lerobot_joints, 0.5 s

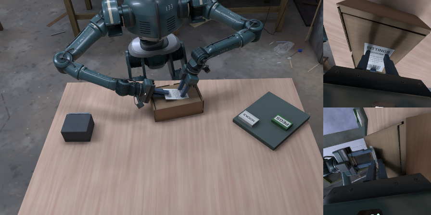R joints 67 53 -91 111 -45 29 16, 397 -30 882, 1 92 -40, -1 -40 -92, 8. L joints 81 41 -89 115 88 -65 -17, 395 49 877, 1 -41 -91, 100 1 1, 40. Torso joints 345. Base. Camera 1448 -195 1896, -69 9 -72, 20 98 -6
{"right_j1.pos": 67.1, "right_j2.pos": 53.0, "right_j3.pos": -91.5, "right_j4.pos": 111.0, "right_j5.pos": -45.2, "right_j6.pos": 29.2, "right_j7.pos": 15.9, "right_grip.pos": 7, "left_j1.pos": 80.7, "left_j2.pos": 40.9, "left_j3.pos": -89.3, "left_j4.pos": 115.1, "left_j5.pos": 87.8, "left_j6.pos": -64.9, "left_j7.pos": -16.7, "left_grip.pos": 36, "t1.pos": 345.1, "forward.pos": 0.0, "left.pos": 0.0, "turn_left.pos": 0.0}

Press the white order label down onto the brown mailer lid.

{"right_j1.pos": 66.5, "right_j2.pos": 60.8, "right_j3.pos": -87.1, "right_j4.pos": 111.8, "right_j5.pos": -40.8, "right_j6.pos": 37.1, "right_j7.pos": 11.9, "right_grip.pos": 27, "left_j1.pos": 81.0, "left_j2.pos": 40.9, "left_j3.pos": -88.9, "left_j4.pos": 115.0, "left_j5.pos": 88.8, "left_j6.pos": -65.5, "left_j7.pos": -16.9, "left_grip.pos": 36, "t1.pos": 344.9, "forward.pos": 0.1, "left.pos": 0.0, "turn_left.pos": 0.0}
